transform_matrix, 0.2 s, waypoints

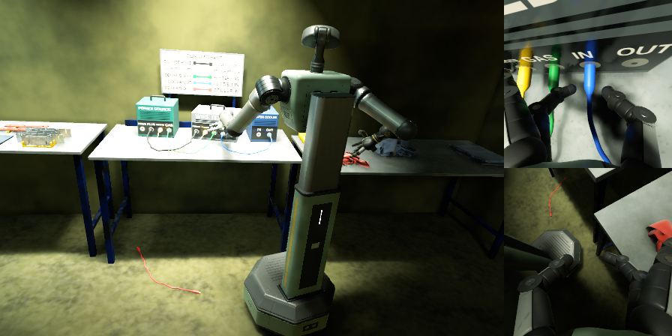R 140 -406 974, 45 49 -75, 74 -67 1, 43, tips 0 -31 144, 23 101 131, 0 30 146, -23 100 131. L 793 224 923, 63 -6 -78, -45 -85 -29, 37, tips 0 30 145, 23 -101 131, 0 -25 147, -23 -101 131. Base. Camera -1326 905 1669, 84 -37 -41, -37 -93 7
right matrix: 0.499 0.741 0.449 0.140 0.557 -0.671 0.489 -0.406 0.664 0.006 -0.748 0.974; gripper: 0.043; thumb: 0.000 -0.031 0.144; index: 0.023 0.101 0.131; middle: 0.000 0.030 0.146; ring: -0.023 0.100 0.131
left matrix: 0.639 -0.446 0.626 0.793 -0.531 -0.845 -0.060 0.224 0.556 -0.294 -0.777 0.923; gripper: 0.037; thumb: 0.000 0.030 0.145; index: 0.023 -0.101 0.131; middle: 0.000 -0.025 0.147; ring: -0.023 -0.101 0.131
base: 0.000 0.000 0.000

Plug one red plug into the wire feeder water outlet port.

right matrix: 0.500 0.738 0.453 0.140 0.550 -0.675 0.493 -0.406 0.669 0.003 -0.743 0.974; gripper: 0.044; index: 0.023 0.103 0.128; ring: -0.023 0.103 0.128
left matrix: 0.646 -0.434 0.628 0.769 -0.523 -0.851 -0.051 0.225 0.556 -0.295 -0.777 0.948; gripper: 0.035; thumb: 0.000 0.027 0.145; index: 0.023 -0.102 0.130; ring: -0.023 -0.103 0.130
